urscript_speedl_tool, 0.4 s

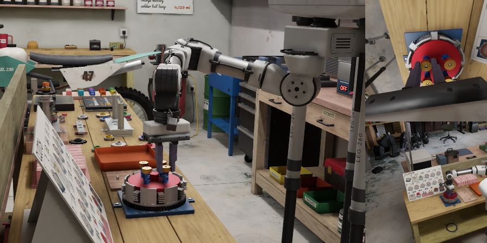R -33 402 1275, 0 100 0, -92 0 -40, 23. Base. Camera 511, 1 22 98, 100 -2 0

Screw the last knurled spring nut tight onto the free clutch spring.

speedl(in_tool([0.000, 0.000, 0.000, 0.00, 0.00, 0.33]), a=5)
rq_move(166)
set_base([0.000, 0.000, 0.000])
